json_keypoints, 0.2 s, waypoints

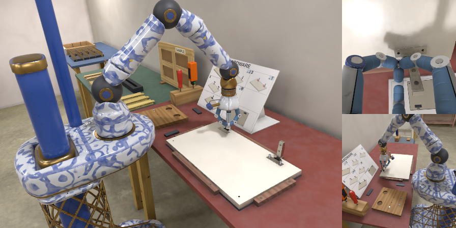R 511 -139 54, 0 0 -100, 61 79 0, 6, tips 0 -11 132, 8 5 132, -10 5 132. Base. Camera -160 -903 610, 42 80 -43, 87 -49 -8
{"arm": {"points": [510.9, -139.4, 174.4, 502.8, -149.6, 54.5, 518.4, -129.4, 54.4], "thumb": [0.0, -11.5, 132.2], "index": [8.2, 5.0, 132.1], "middle": [-10.0, 5.2, 132.4]}, "base": [0.0, 0.0, 0.000]}

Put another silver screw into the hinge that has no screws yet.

{"arm": {"points": [509.2, -139.6, 162.5, 502.6, -148.3, 42.5, 516.0, -131.3, 42.5], "thumb": [0.0, -10.4, 131.2], "index": [6.2, 3.3, 130.7], "middle": [-7.4, 4.5, 130.8]}, "base": [0.9, -0.6, -0.001]}
